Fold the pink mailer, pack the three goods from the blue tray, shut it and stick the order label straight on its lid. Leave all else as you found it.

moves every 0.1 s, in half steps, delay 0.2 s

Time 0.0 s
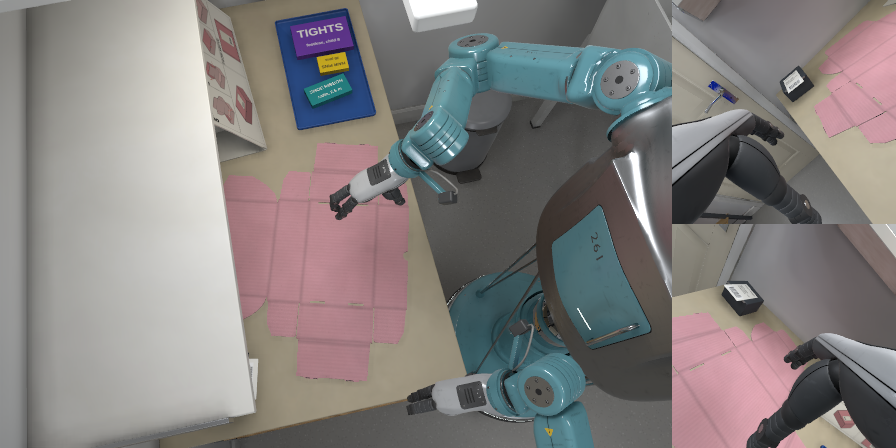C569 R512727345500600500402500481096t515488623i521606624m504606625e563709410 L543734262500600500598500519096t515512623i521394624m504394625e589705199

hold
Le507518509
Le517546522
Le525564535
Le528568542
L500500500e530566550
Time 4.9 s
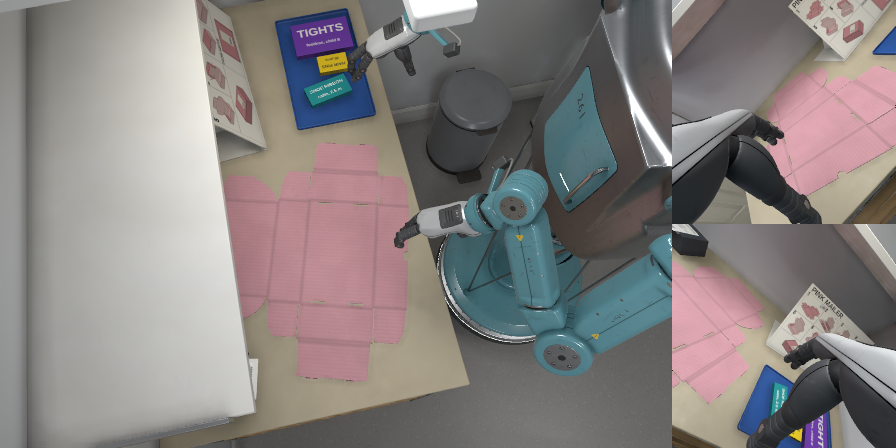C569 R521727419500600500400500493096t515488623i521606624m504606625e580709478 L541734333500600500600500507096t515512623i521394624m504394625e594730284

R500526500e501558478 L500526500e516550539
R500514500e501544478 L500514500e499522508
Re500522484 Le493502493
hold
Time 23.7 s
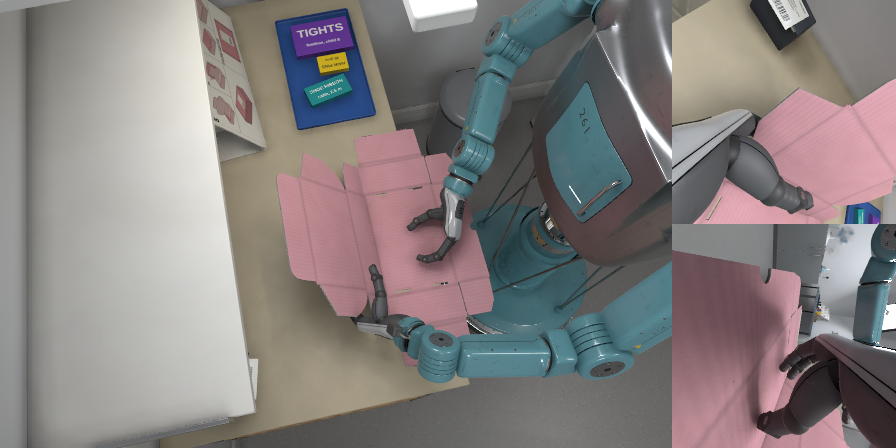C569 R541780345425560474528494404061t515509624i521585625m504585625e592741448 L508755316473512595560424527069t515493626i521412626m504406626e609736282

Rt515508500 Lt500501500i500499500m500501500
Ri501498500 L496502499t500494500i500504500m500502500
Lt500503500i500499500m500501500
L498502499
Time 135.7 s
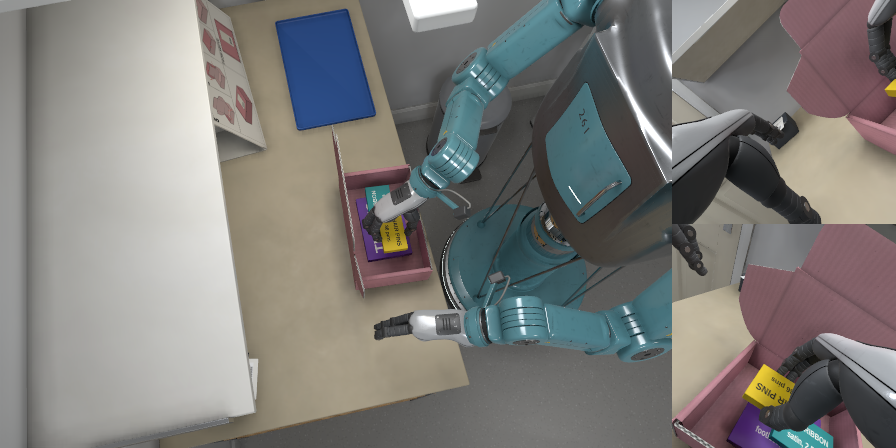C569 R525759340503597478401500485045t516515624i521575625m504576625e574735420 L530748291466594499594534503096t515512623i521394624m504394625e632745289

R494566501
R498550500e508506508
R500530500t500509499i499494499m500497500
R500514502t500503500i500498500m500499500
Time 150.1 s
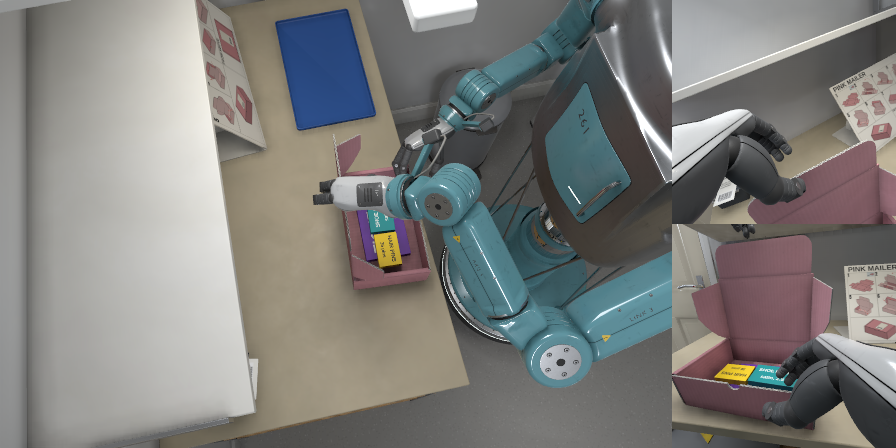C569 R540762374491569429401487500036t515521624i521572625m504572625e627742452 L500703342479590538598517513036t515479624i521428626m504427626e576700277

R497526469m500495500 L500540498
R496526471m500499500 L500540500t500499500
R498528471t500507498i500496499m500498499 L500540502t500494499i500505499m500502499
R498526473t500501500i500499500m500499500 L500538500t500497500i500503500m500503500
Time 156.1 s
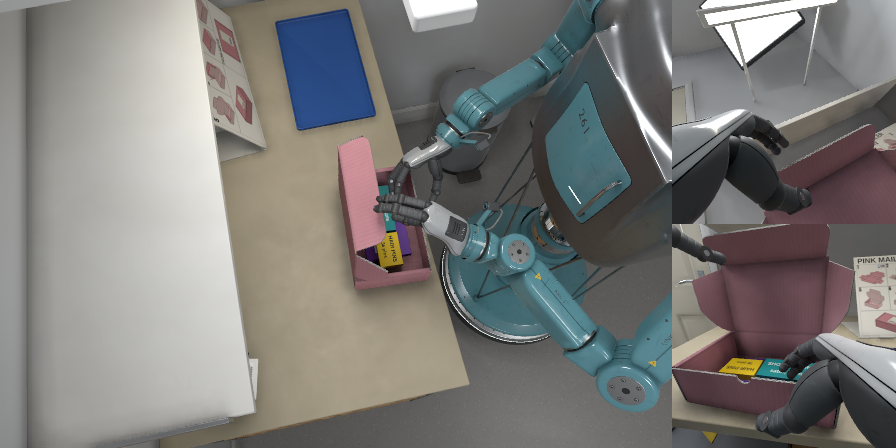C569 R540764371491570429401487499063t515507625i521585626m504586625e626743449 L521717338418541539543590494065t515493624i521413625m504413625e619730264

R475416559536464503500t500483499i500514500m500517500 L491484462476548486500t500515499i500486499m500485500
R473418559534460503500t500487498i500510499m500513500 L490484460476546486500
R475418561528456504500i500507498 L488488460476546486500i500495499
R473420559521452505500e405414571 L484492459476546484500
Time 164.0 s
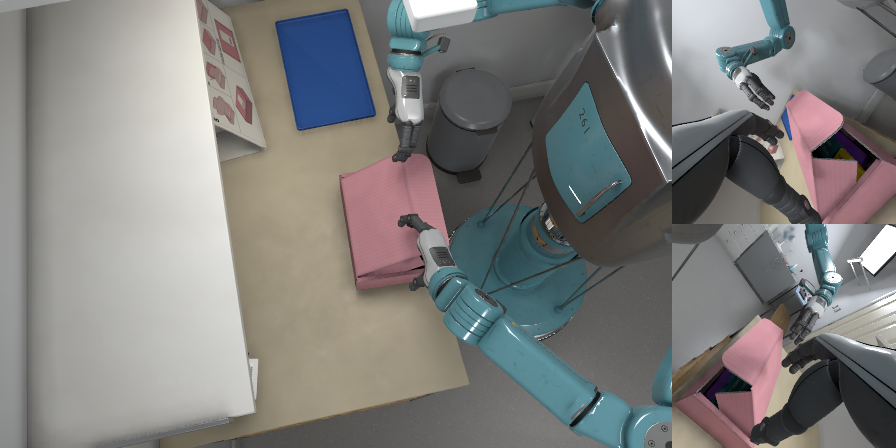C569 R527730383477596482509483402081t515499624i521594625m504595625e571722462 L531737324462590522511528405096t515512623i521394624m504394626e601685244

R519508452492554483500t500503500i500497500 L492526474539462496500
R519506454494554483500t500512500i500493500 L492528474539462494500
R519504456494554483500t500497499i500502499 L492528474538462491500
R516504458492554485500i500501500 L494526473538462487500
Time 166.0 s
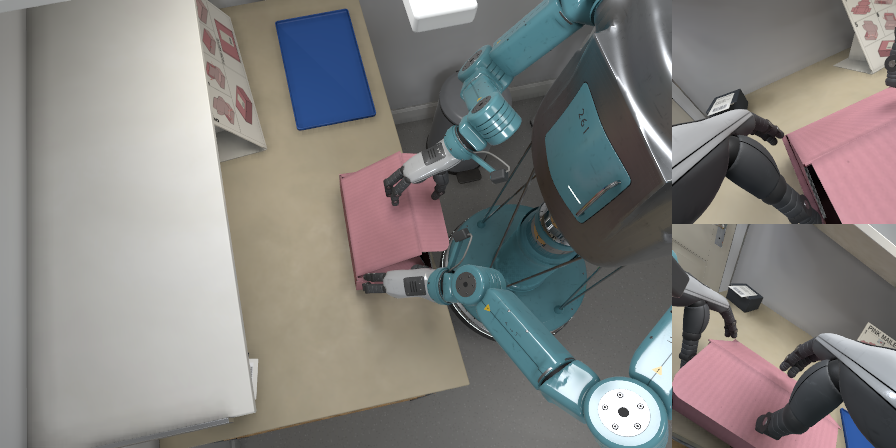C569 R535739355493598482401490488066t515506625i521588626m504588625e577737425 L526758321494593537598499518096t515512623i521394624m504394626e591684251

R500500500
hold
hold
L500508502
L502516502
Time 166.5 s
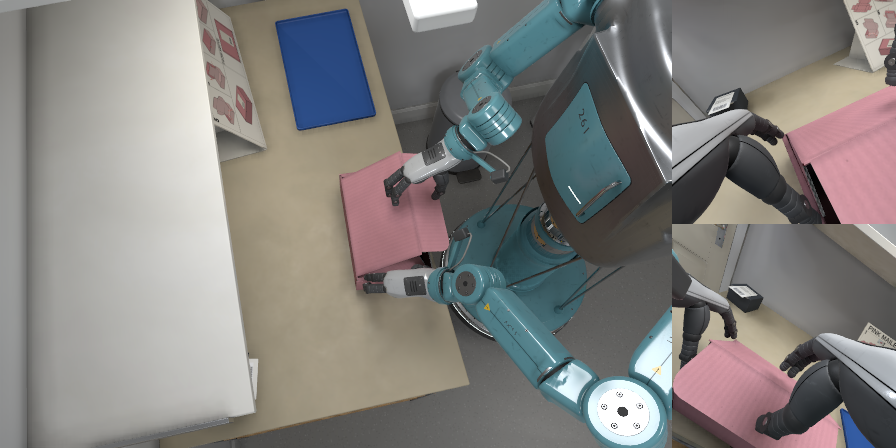C569 R535739355493598482401490488066t515506625i521588626m504588625e577737425 L526758321494593537598499518096t515512623i521394624m504394626e590684252

L502522502
R500502500500500502500 L502522502
R504508499499502510500 L502520502
R506514499497504522500 L502518502500498500500
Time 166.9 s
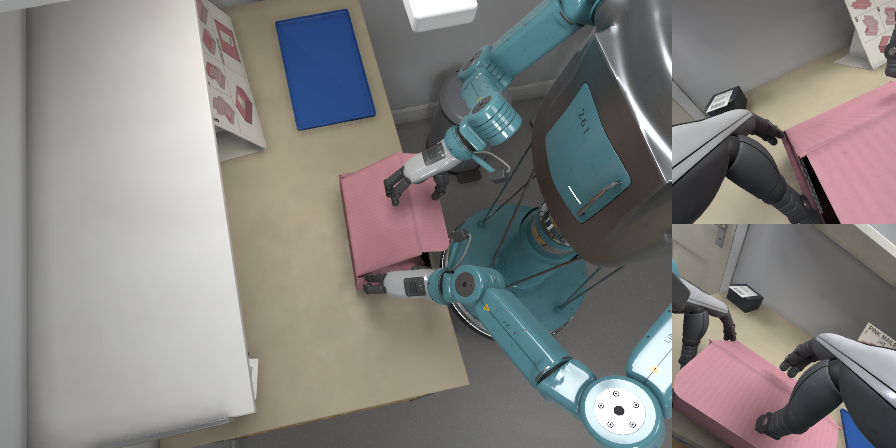C569 R535739355493598482401490488066t515506625i521588626m504588625e577737425 L527761321494593537598499518096t515512623i521394624m504394626e590686252

R502524502495506536500 L502516502
R496530501494508542500 Lt499498501
R492532501495506532500 Li499500500
R488530498497502520500 Lt499497501
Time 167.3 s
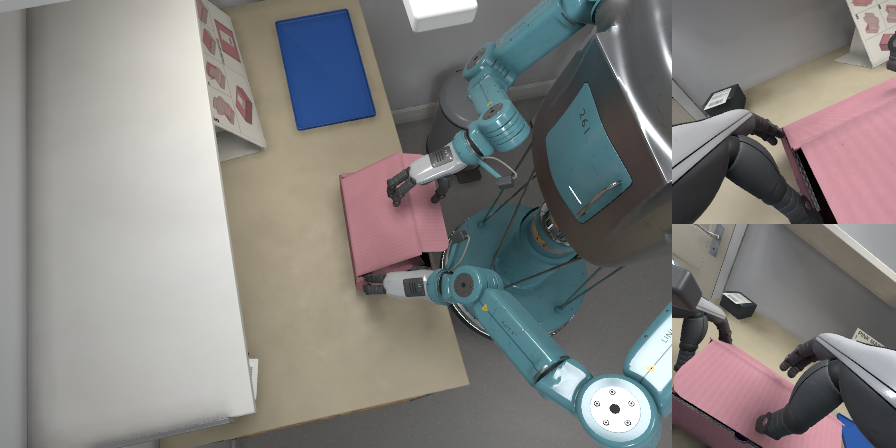C569 R536742355478595480404475491066t515506625i521588626m504588625e581739429 L526763321494593537598499519096t516514622i522394624m504394626e590687253

R484526498498502512500
R482524499499502508500 Lt499496501
R476522498500500498500t500502500e489494506 Li499501500
R472524496502498488500
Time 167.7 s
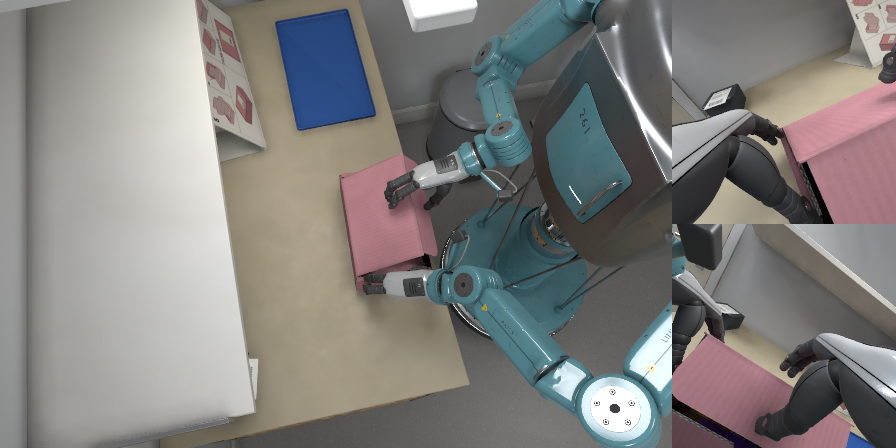C569 R533747355461590478409459494068t515505624i521588626m504588625e586741434 L526763321494593537598499519096t516514622i522394624m504394626e590687253

R478528497502498486500t500503500 Lt498496501i498502500
R490530499502498488500t500504500 Lt498495502i498504501
R500528500500500498500 Li498507502
R504522501499502508500t500505500 Lt498494502i498509503
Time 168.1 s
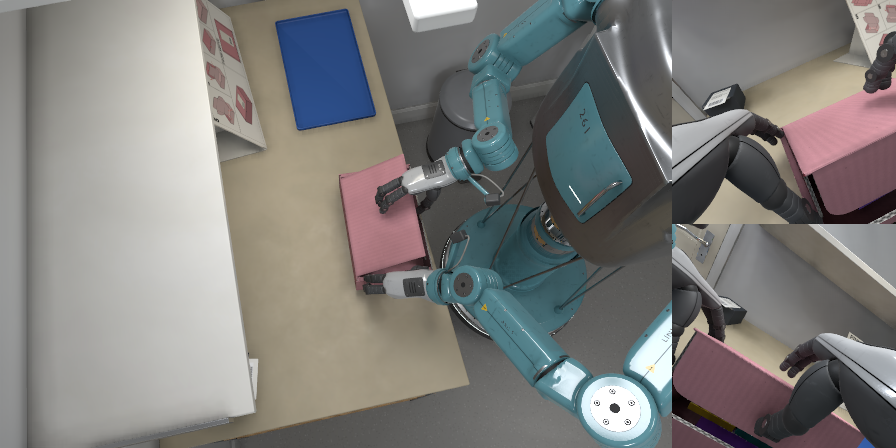C569 R529752354466592479407464493069t515504624i521588626m504588625e584740435 L526763321494593537598499519096t516514622i522394623m504394626e590687253

R508518501498502512500t500505500 Li499511503
R508514501t500505500 Li499511503
R508512501500500498500 Lt498494502i499511503
R510510499503498490500t500505501 Li499511503
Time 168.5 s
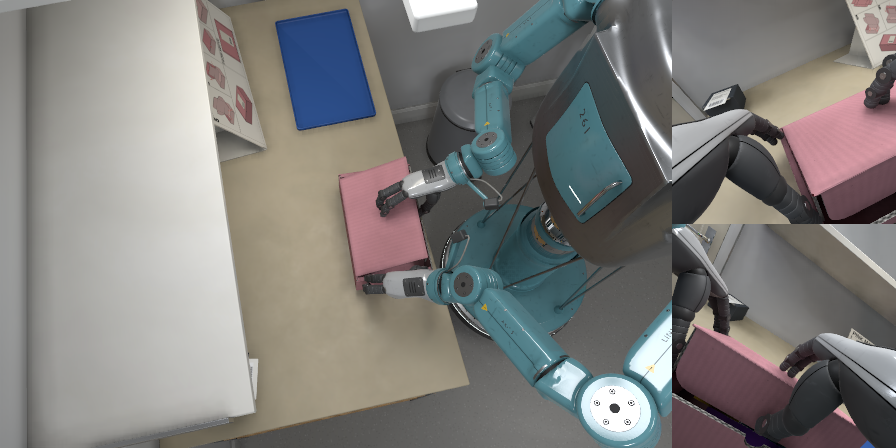C569 R530757354464591479408462494068t515505624i521588626m504588625e586741436 L526763321494593537598499519096t515514623i521396624m504394626e590687253

R519506495511498477500m500496501 Lt498493502i499512503
R530502490521496467500e480496461 Li499512502
R541506494519494468500t500504500i500499500m500497500e487498468 Lt498492502i499512502
R546514501510496475500t500505500i500497500e504504486
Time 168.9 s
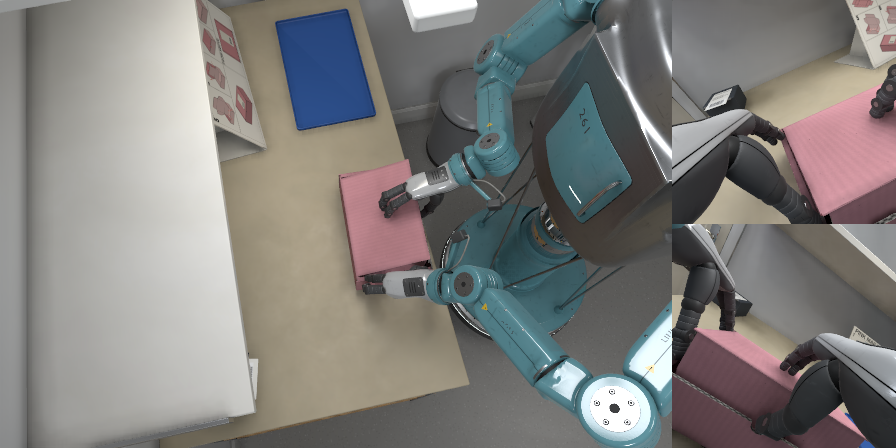C569 R533758355469593482406467492068t515508625i521588626m504592625e587742435 L526763321493593537598500519096t515514622i521397625m504394626e590688253

R542522506503498480500t500496500i500499500m500495500
R532524505502498484500m500494500 Lt498491503i499512503
R518522503501500490500i500501500m500494500
R506516501m500495500 Li499511502
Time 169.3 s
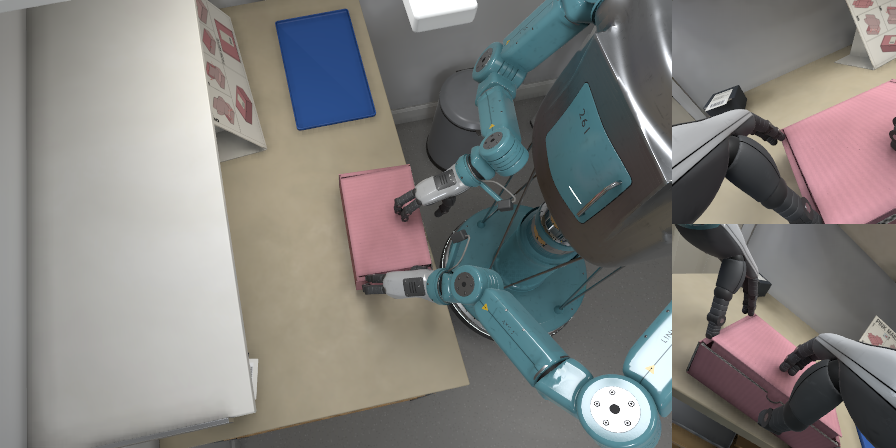C569 R543761355487599489402486487062t515512625i521586626m504592625e586742431 L526763321493593537598500519096t515514622i521399625m504394626e590688253

R498508500500500498500
R498500500m500496500 L504512499
R500468500 L506478485
R498436500 L508446475t498492502e516452476
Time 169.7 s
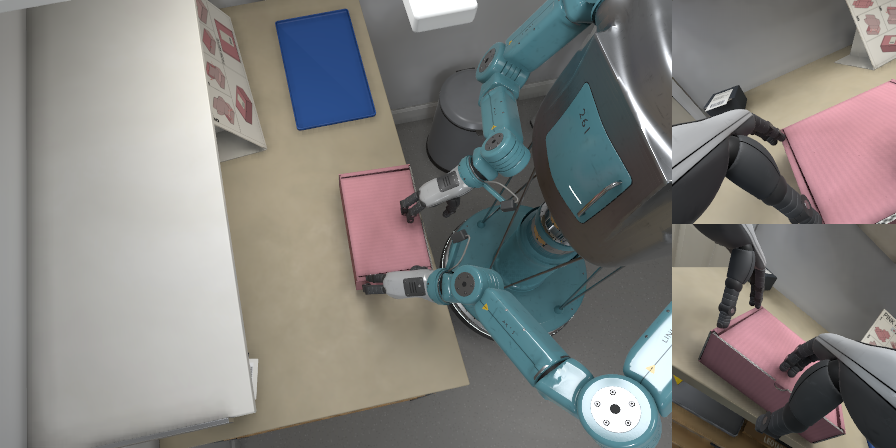C569 R545763355491599490401490487066t515507625i521587626m504588625e588742431 L526763321493593537598500519096t515513623i521400626m504394626e590688252

R498444500m500501500 L503448480t500499500i500499500
R500478500m500502500 L503478492t501505499i501489498
Lt501507498i501486497
Rm500502500
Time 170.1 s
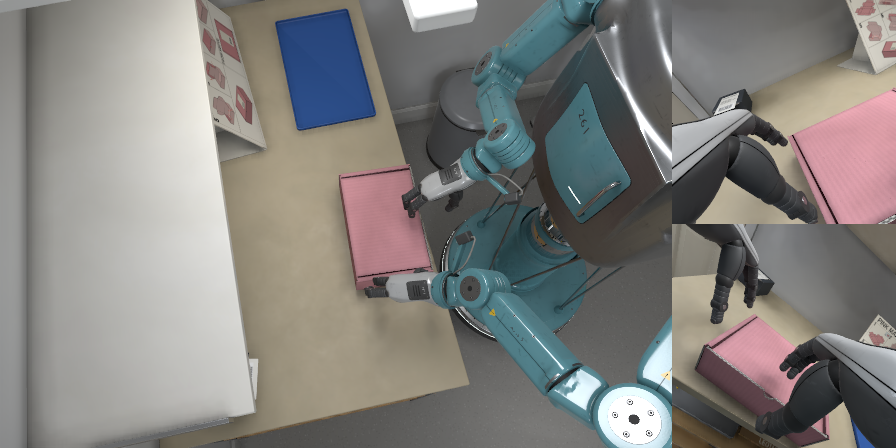C569 R545754355492599490401491487064t515507625i521587626m504585625e585742428 L527755318494593537598499519089t514505625i520409627m504394626e592681249

R500500500m500501500
hold
Li500499500
hold
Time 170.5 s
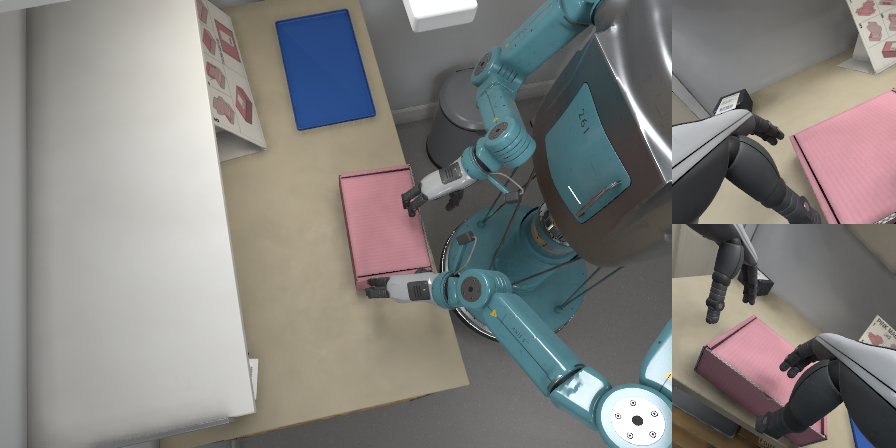C569 R545754355492599490401491487065t515506625i521587626m504587625e585741428 L527755318494593537598499519096t515512623i521395624m504394626e593681249

hold
hold
B500501499
B502506490
B507515474
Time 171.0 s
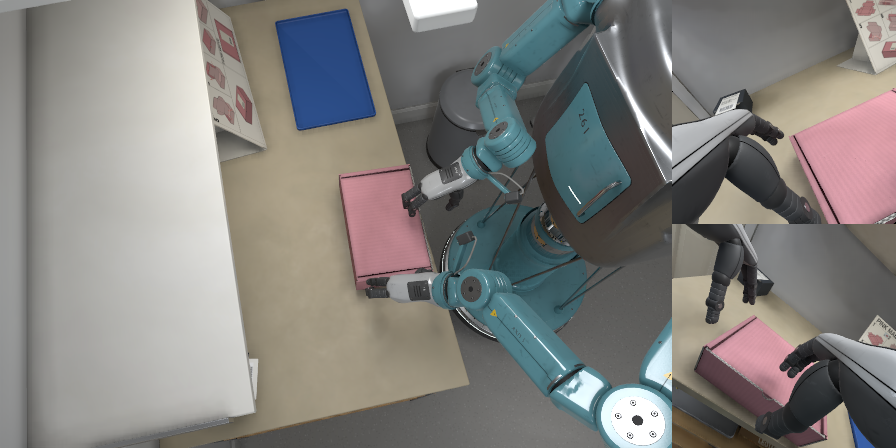C569 R545754355492599490401491487065t515506625i521587626m504587625e585741428 L527755318494593537598499519096t515512623i521394624m504394626e593681249

B511524456
B514531444
B516535438
B516534440
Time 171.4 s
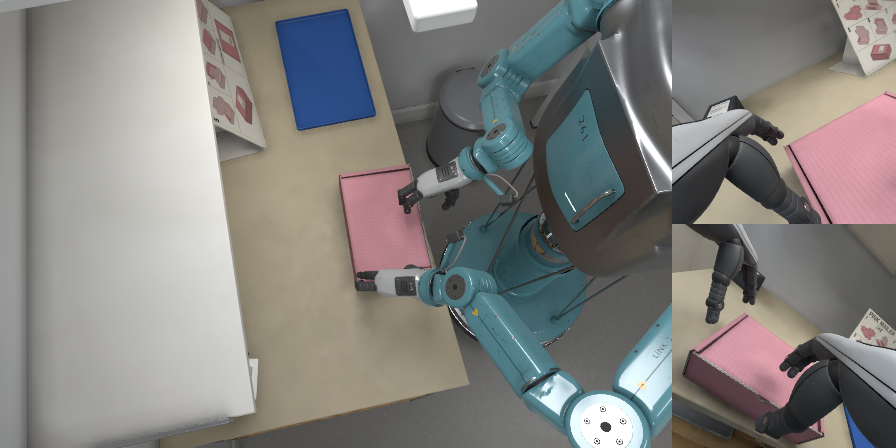C569 R542754356491599491401491496065t515506625i521587626m504587625e588741425 L521755321498593537600499509096t515512623i521394624m504394626e583681247

B513529448
B509521462
B505511480
hold
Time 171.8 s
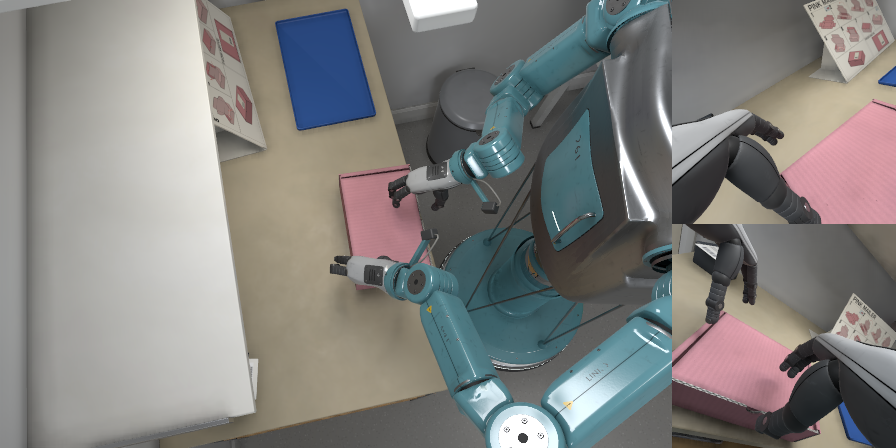C569 R537754358490599493401491513065t515506625i521587626m504587625e595741419 L510755327504593537600499492096t515512623i521394624m504394626e558681244

hold
hold
hold
hold
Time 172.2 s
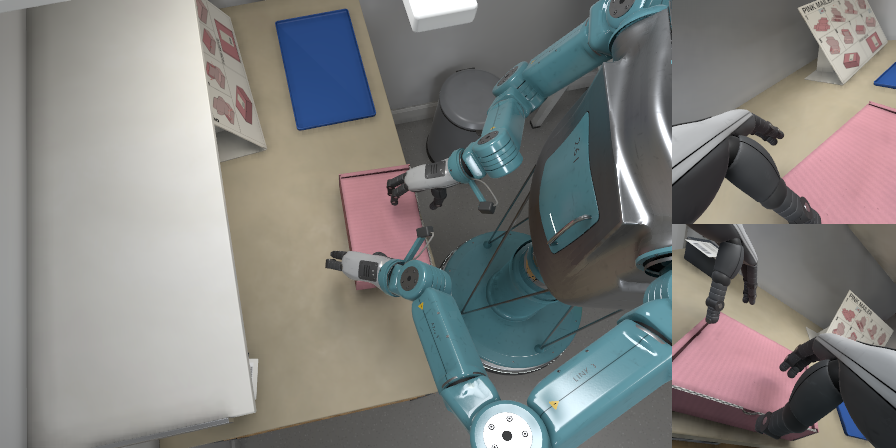C569 R537754359489599493402491515065t515506625i521587626m504587625e596741417 L509755328505593537600499490096t515512623i521394624m504394626e552681244

hold
R498500502500496500500t500498500i500501500m500499500 L503498495502502500500t500498501
R491498509504478499500t500504500i500495500m500494500 L516492470510518497500t500489501i500506501m500506499
R482496517506460497500t500510500i500490500m500488500 L528484440520534497500t500483501i500511501m500512500
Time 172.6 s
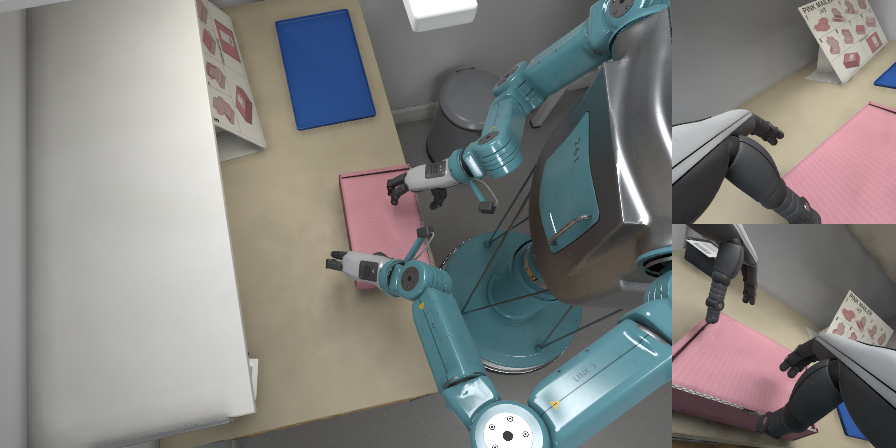C569 R537754359490599493401491514066t515506625i521587626m504587625e596741418 L510755328505593537599499490096t515512623i521394624m504394626e553681243

R477494523508450497500i500489500m500488500 L519482419528534510500i500512501m500512500
R475494524508446497500t500509500i500489500m500490500 L498490411532528526500t500489500i500512500m500513500
R475496524505446495500t500508500i500494500 L468506414529520532500t500488500i500511500m500512500
R475496526505446495500t500502500i500496500 L444516419527512535500t500486500i500511500m500512500
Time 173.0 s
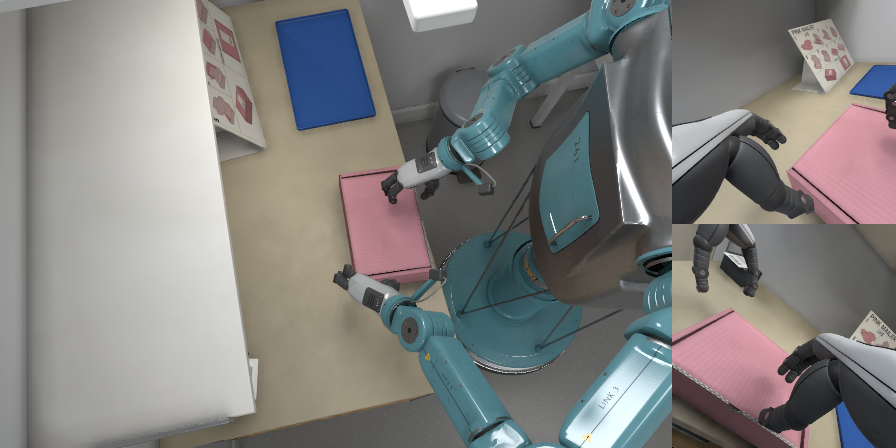C569 R533753362493600495401492486047t515515625i521577626m504576625e593738426 L513752315509587549595506471075t515496624i521406626m504405625e563678232

R474496528506448497500t500504500 L431522427523504535500t500486500i500511500m500512500
R473496526504448497500t500502499i500497499m500499500 L429524429521496537500t500489500i500511500m500512500
R473494526504446497500i500499500 L430522431518486540500t500492500i500512500m500512500
R472494530502446500500 L433522429512478541500t501499500i500502500m500501500
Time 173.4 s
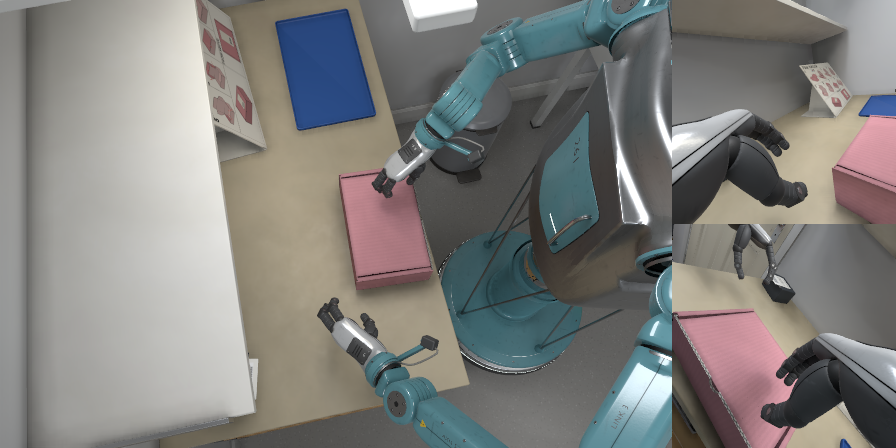C569 R528752368497600498414496449038t515519625i521572626m504572625e588731438 L501755300493577563588535467047t515482624i521420626m505420625e574688225

R470494532502446502500t500501500 L438518432506472542500t501488497i500509498m500504499
R469492535502446502500m500501500 L443516437502466540500t500499500i500503500m500503500
R463490541503448506500 L448514445497464539500t501491498i500509498m500506499
R458490548501448510500 L451514450493462539500t500504501i500499500m500501500
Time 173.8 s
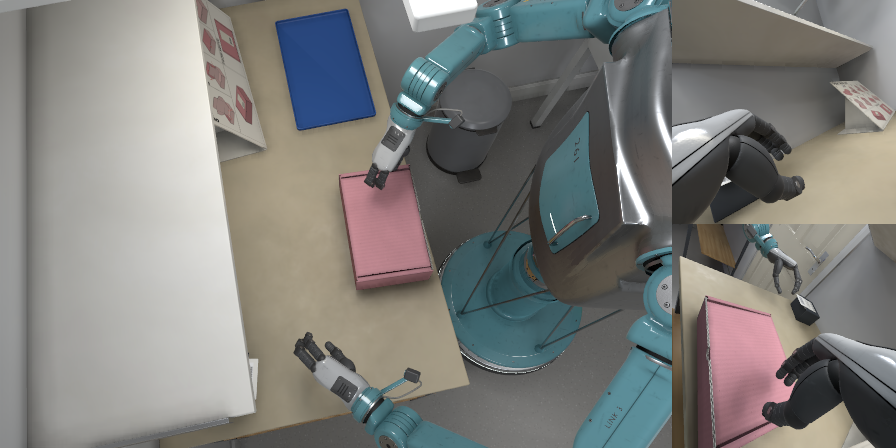C569 R522751374497600499440498420035t515521624i521571626m504571625e583722446 L486758285461565565577562484030t515473623i521429625m505427625e578704228

R452488559501452518500 L452514460489462538500t500499500i500502500m500501500
R448486564501458524500 L449518471487462536500t499505501i500497501
R464490545502474518500 L445522481482462533500
R486496518501490508500 L444524490482464527500
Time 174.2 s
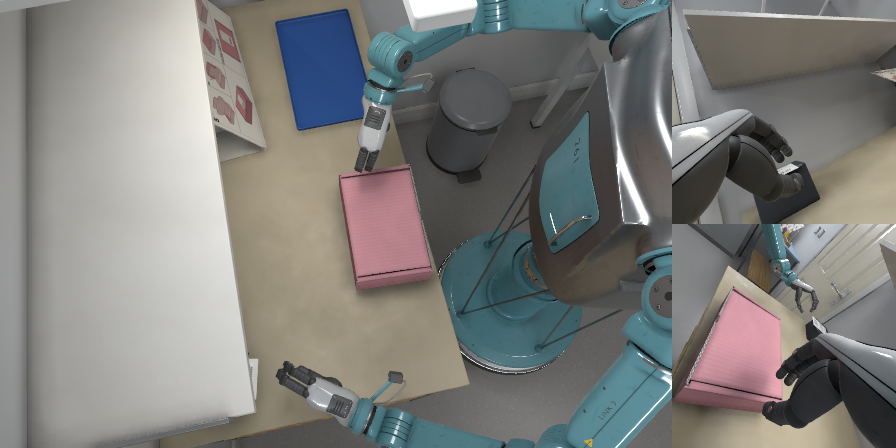C569 R511748387486599498475494403035t515522624i521571626m504572625e579714451 L473761273427552544557582499026t515473624i521432625m505430625e581721240

R498500500 L463514497488478514500
L484504502495492505500
hold
hold
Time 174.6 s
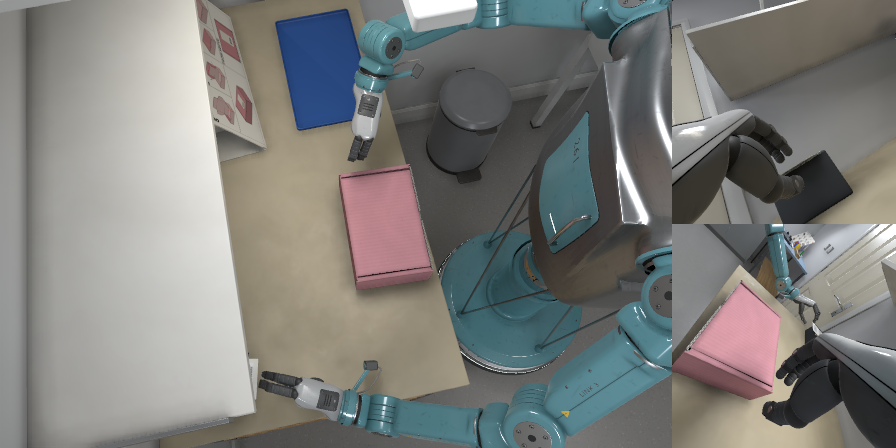C569 R509747389483598497480494402035t515522624i521571626m504572625e578713451 L465764271415545527547588500030t515475624i521431625m505431625e577727251

hold
hold
L488500502t500498500i500502500m500502500
L476500501t500496500i500504500m500504500
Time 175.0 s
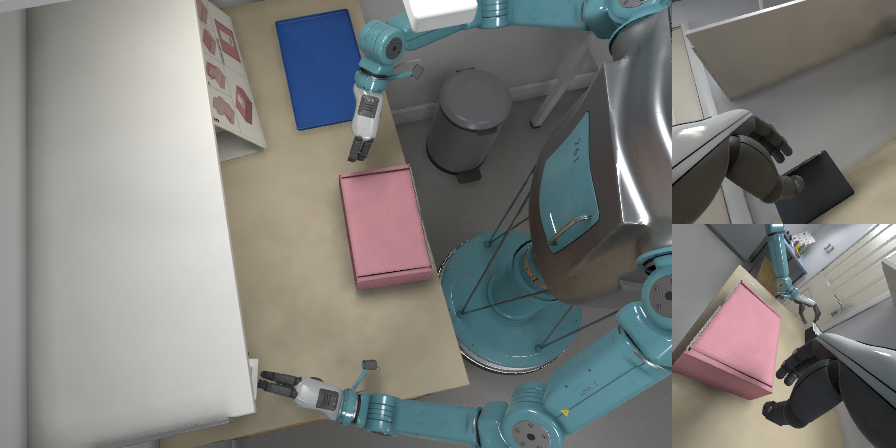C569 R509747389483598497479494402035t515522624i521571626m504572625e578713451 L465764271415545526547588500030t515475624i521431625m505431625e576727252

L468498502
L470500500500498500500t500499500i501500500m499500500
L470500500t500496500i500502500m500501500
L472500502t500499500m500501500
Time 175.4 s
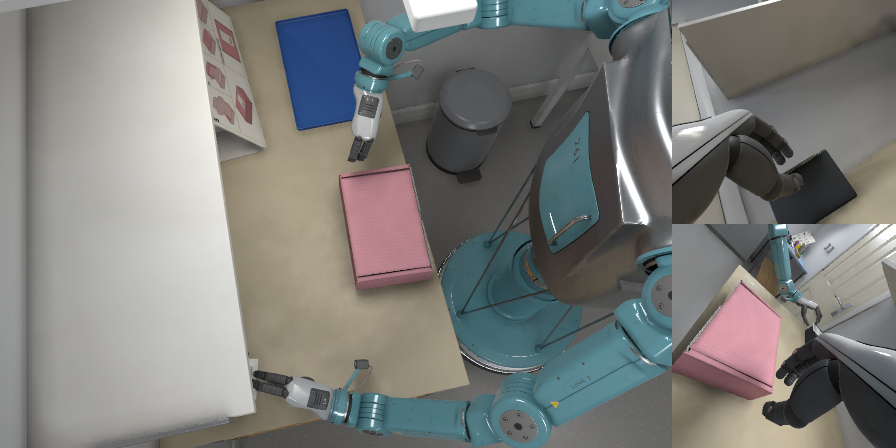C569 R509747389483598497479494402035t515522624i521571626m504572625e578713451 L460764271415545526547588500023t515472624i521434625m505434625e571726256

L480498501t500498500i500502500m500501500
Lt501494498i500505499m500503499
Lt500499500i500501500m499500500
Lt500496499i500503499m500501500
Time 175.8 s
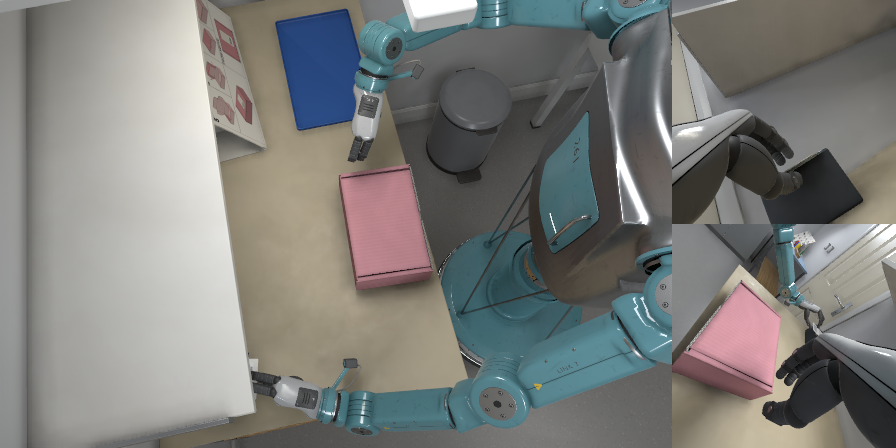C569 R509747389483598497479494402035t515522624i521571626m504572625e578713451 L455764271415545526547588500019t515470624i521436625m504435625e563723264

Lt499500501i500502501m500503501
Lt500498501i500503501
Lm500504500
Lt500497501i500505500m500505500
Lt500496500i500506500m500505500
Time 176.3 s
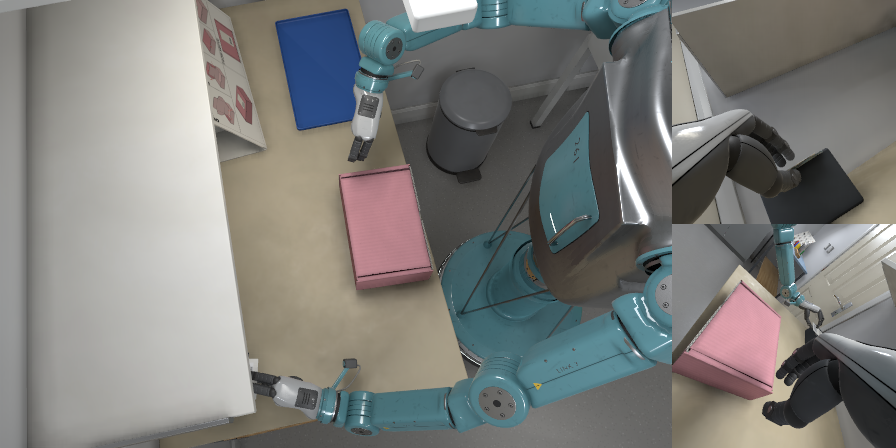C569 R509747389483598497479494402035t515522624i521571626m504572625e578713451 L455764271415545526547588500013t515467624i521439626m504438625e563723264

Lt500495500i500506500m500505500
Lt500494500i500506500m500505500
Lt500495500i500505500m500505500
Lt500499499i500503499m500501499
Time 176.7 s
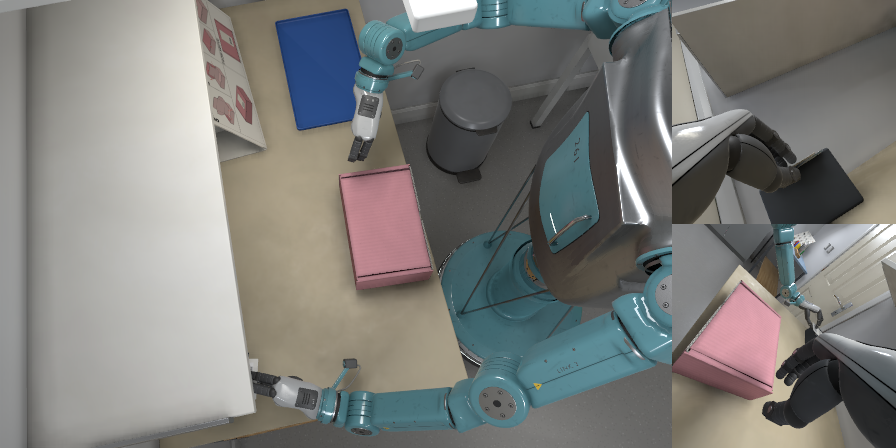C569 R509747389483598497479494402035t515522624i521571626m504572625e578713451 L455764271415545526547588500004t515463625i521445626m504443625e563723264

Lt500494497i500505497m500502498
Lt501489496i499507497m500503498
L500500500t501485494i499507496m500504498
L500486500i499506497
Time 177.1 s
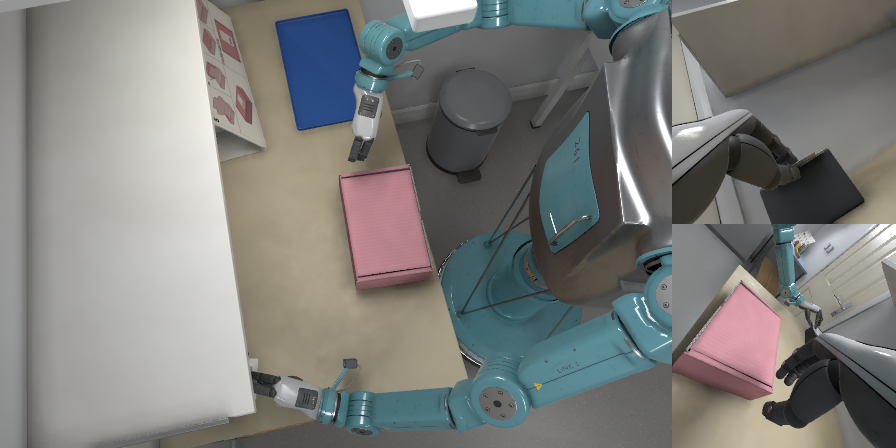C569 R509747389483598497479494402035t515522624i521571626m504572625e578713451 L455764271414545526547589500001t515463625i521449626m504445625e563723264

L500470500t502486495i500506497
R500500500 L502452498i500506497
L502444498t502488496i500505497e530492443
L500440500i499505497
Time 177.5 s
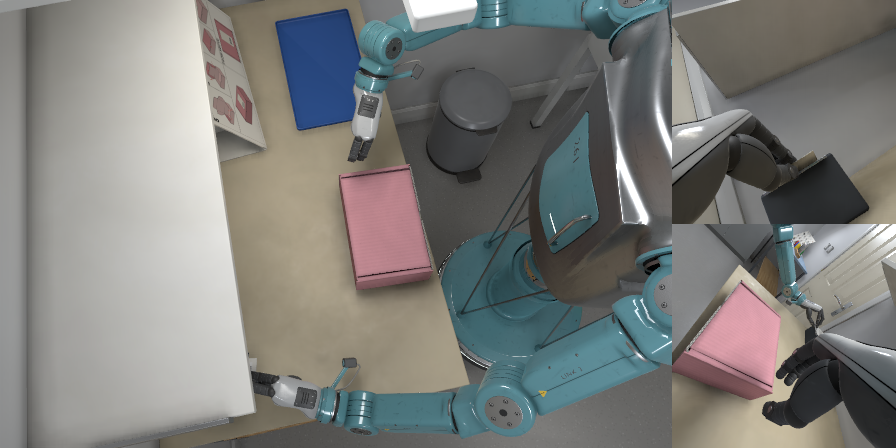C569 R509747389483599497479494402035t515522624i521571626m504572625e578713451 L455761272415545526547588500000t515460624i521450625m504447624e566724259

L500442502i499505497
L500442500
L502446500
L500464500
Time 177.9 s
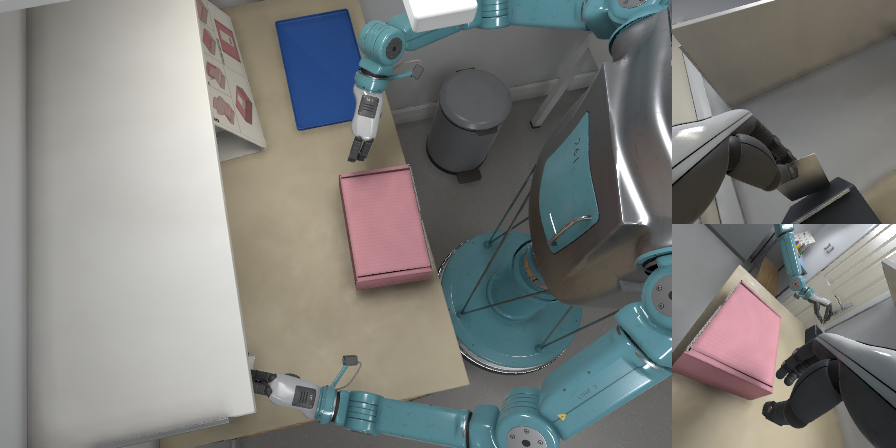C569 R509747389483599497479494402035t515522624i521571626m504572625e578713451 L455749271415545526547588500000t515460624i520451625m504447624e572722249

L500486500
hold
hold
hold
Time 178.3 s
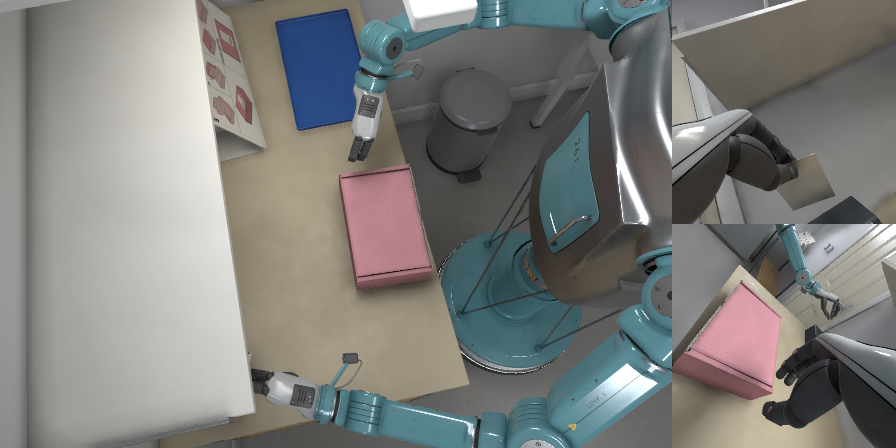C569 R509747389483598497479494402035t515522624i521571626m504572625e578713451 L455741271415545526547588500000t515460624i520451625m504447624e574722246

hold
Le495490495
Le490480487
Le488476484
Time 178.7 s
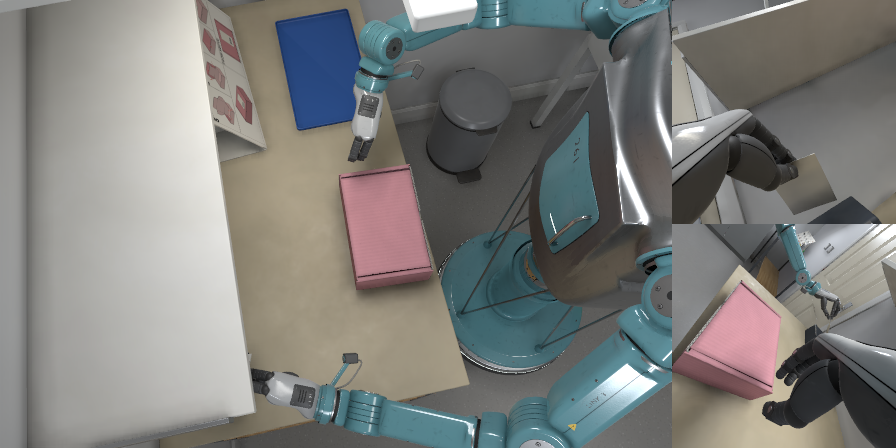C569 R509747389483598497479494402035t515522624i521571626m504572625e578713451 L456742271415545526547588500000t515460624i520451625m504447624e574721245

Le488476486
Le486476488
L500500500e486474488
L502502502e486476488
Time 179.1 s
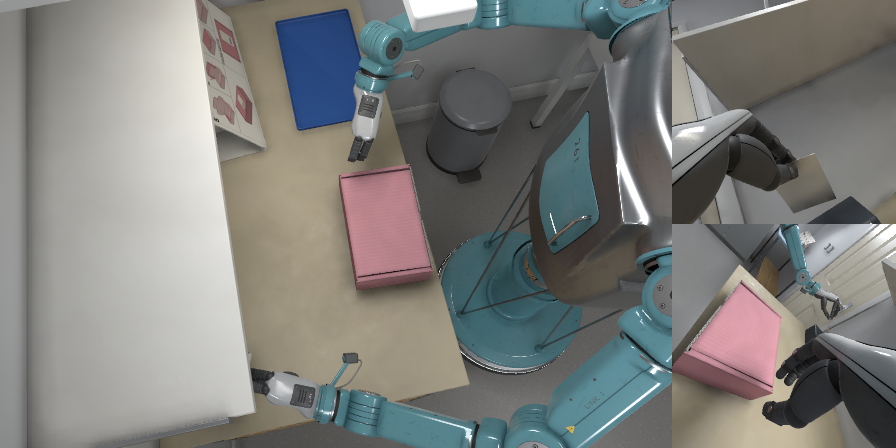C569 R509747389483599497479494402035t515522624i521571626m504572625e578713451 L455742272415545526547588500000t515460624i520451625m504447624e572717243

L522498525501502506500e504492487
L548492556502504512500e525512490
L565490574504504516500e535524493
L567488577504504516500
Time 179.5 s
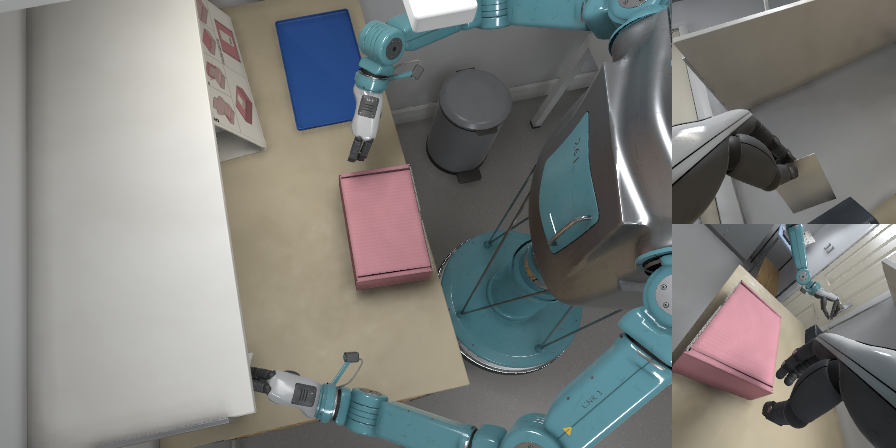C569 R509748389483599497479494402035t515522624i521571626m504572625e578713451 L457741273414544526545589500000t515460624i520451625m504447624e571713240

L566492580504504516500
L566490580502504516500
L568492579502504512500
L568494579503502510500
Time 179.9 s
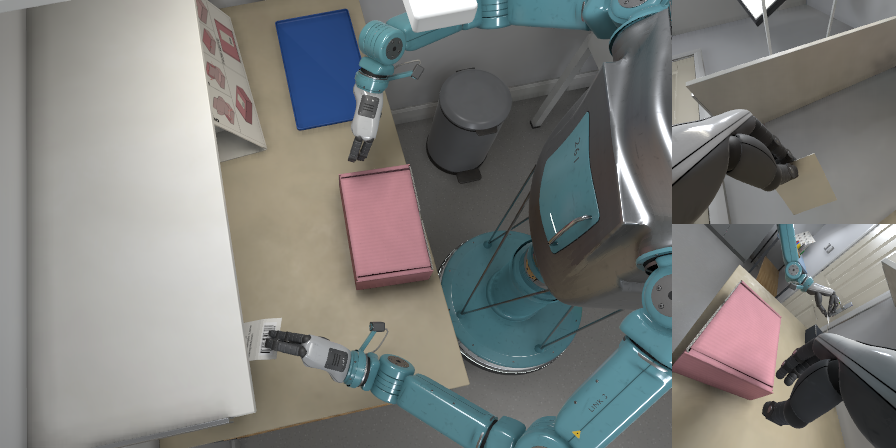C569 R509748389483599497479494402035t515522624i521571626m504572625e578713451 L471739289410534529535593501000t515460624i520451625m504447624e578719240

L568498579503500508500e519528520
L568500579501500506500
L568500579500498502500
L568504579502496500500
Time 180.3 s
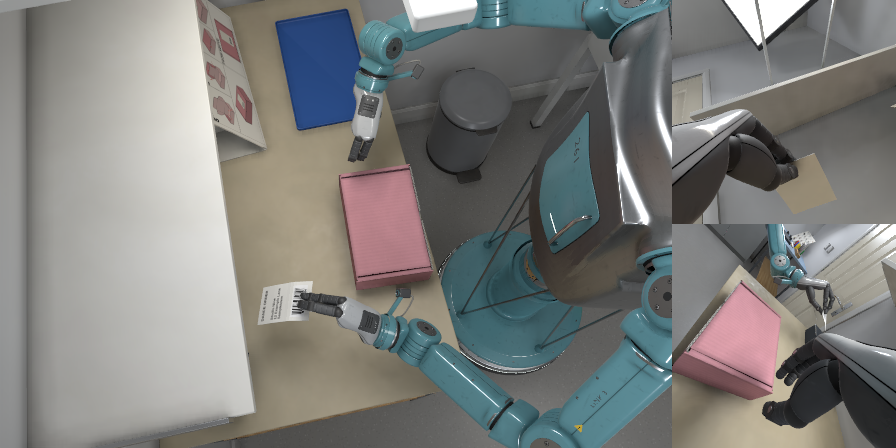C569 R509747389483598497479494402035t515522624i521571626m504572625e578713451 L485737306409526531528596503000t515460624i520451625m504447624e583725243

L568506579501496496500
L568510579499494494500
L567512577499492492500e527538551
L567514577498492488500e528538557
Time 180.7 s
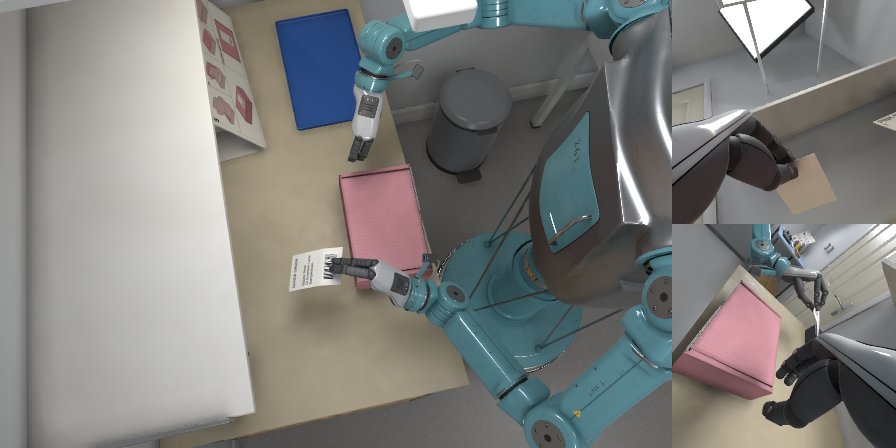C569 R509747389483599497479494402035t515522624i521571626m504572625e578713451 L499738322408526528529596504000t515460624i520451625m504447624e588733250

L567514577498490486500t503488496i500505497m500501500e533536564
L568516579498488484500e539536573
L567516577498488482500
L565518576498488482500
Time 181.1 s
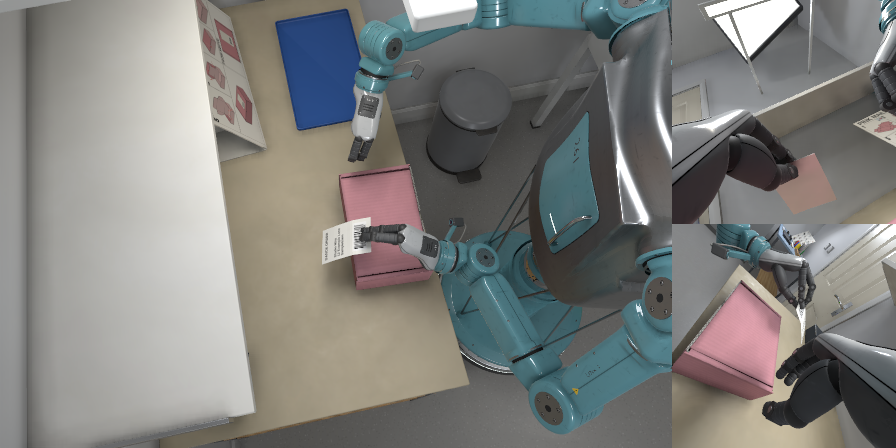C569 R509747389483599497479494402035t515522624i521571626m504572625e578713451 L513741338409534522536593505000t515460624i520451625m504447624e595741262

L546512552498492486500
L519504522
hold
L498500498
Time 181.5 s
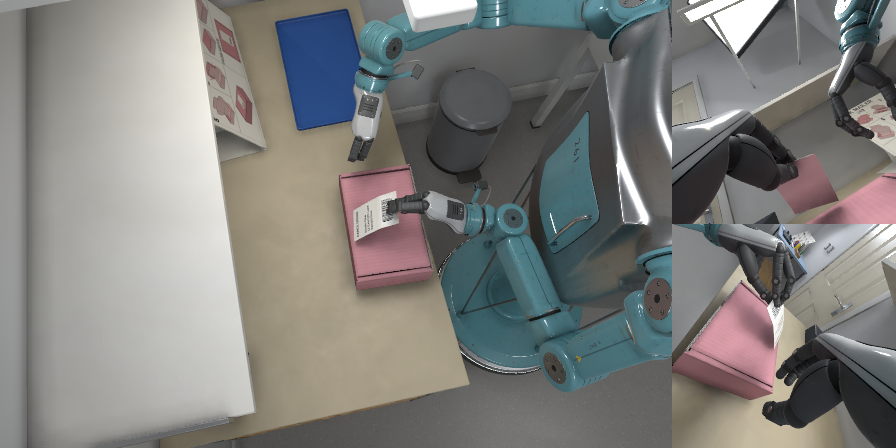C569 R509747389483598497479494402035t515522624i521571626m504572625e578713451 L526745353412545514546588507000t515460624i521451625m504446625e603746278

Li500505497m500503499
L500500502502498502500
L502502502512492502500
L504502501521486503500
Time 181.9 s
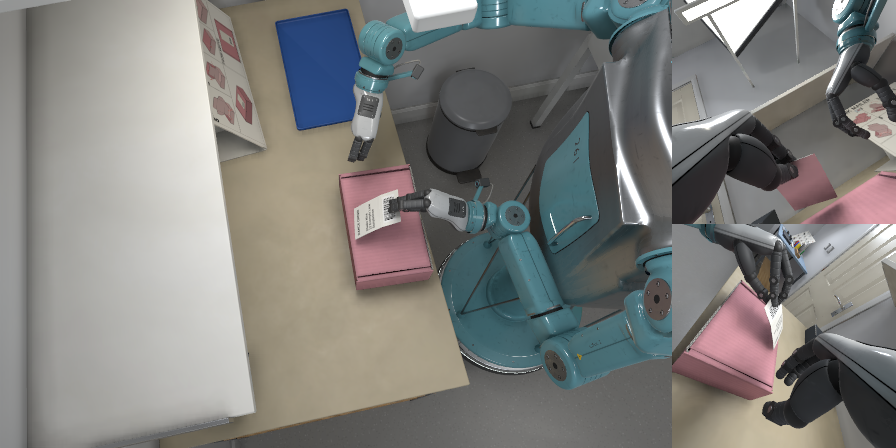C569 R509747389483598497479494402035t515522624i521571626m504572625e578713451 L526745353412546514547588507000t515460624i521451625m504446625e604746278

L506502503525484505500
L505502503521486503500
hold
hold
